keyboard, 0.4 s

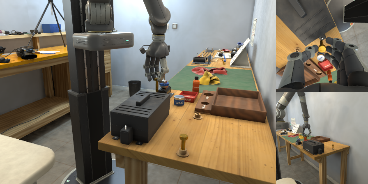R 93 261 1059, -1 100 3, -51 -3 86, 22, tips 0 -23 176, 30 20 177, 0 22 178, -30 20 178. Base. Camera 440, 0 30 95, 100 0 0

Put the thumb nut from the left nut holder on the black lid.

> a4 f23 w2 q3 x15
